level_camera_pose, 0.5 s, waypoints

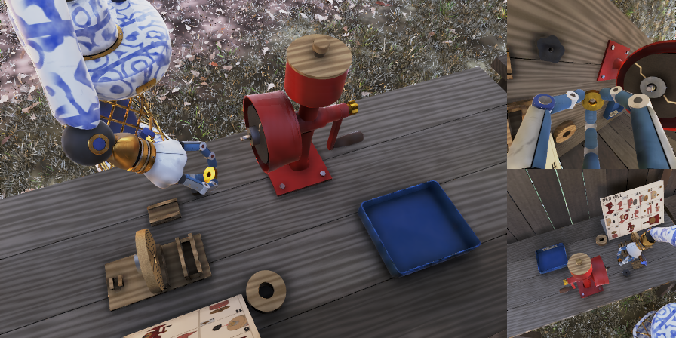R -98 607 375, 62 75 22, 77 -63 -1, 26, tips 0 -20 145, 20 11 145, -19 10 145. Base. Camera 734, 0 84 54, 100 1 0
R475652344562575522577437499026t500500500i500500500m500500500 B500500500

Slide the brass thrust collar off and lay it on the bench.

R476662339531594511595468505011t500513494i482490491m518493491
